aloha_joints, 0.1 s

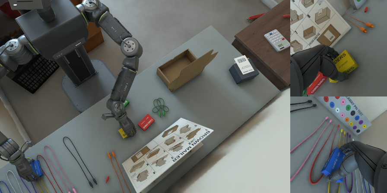R joints 92 83 -111 93 64 -35 38, 518 -504 802, 5 -2 -100, 98 -20 5, 81, tips 13 -6 104, 18 88 104, 3 89 104, -10 88 101, -23 84 88. L joints 89 11 -111 72 54 -54 78, 643 -7 799, 5 0 -100, -100 6 -5, 56, tips 13 -5 105, 17 -74 106, 3 -73 105, -11 -73 102, -23 -75 92. Torso joints 623. Base. Camera 857 -59 1939, -26 21 -94, 61 79 1
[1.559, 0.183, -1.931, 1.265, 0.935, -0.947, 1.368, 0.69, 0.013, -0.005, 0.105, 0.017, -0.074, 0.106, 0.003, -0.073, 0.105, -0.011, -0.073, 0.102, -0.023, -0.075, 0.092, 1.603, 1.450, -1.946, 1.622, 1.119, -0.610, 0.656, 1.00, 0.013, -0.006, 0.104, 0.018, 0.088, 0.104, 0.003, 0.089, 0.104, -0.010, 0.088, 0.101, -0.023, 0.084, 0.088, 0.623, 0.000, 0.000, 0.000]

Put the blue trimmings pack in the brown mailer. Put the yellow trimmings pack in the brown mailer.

[1.559, 0.183, -1.931, 1.265, 0.935, -0.947, 1.368, 0.63, 0.013, -0.007, 0.105, 0.017, -0.072, 0.106, 0.003, -0.071, 0.105, -0.011, -0.072, 0.102, -0.023, -0.074, 0.092, 1.603, 1.449, -1.946, 1.622, 1.119, -0.610, 0.656, 0.83, 0.013, 0.005, 0.107, 0.018, 0.079, 0.107, 0.003, 0.083, 0.105, -0.010, 0.085, 0.103, -0.023, 0.081, 0.089, 0.623, 0.000, 0.000, 0.000]
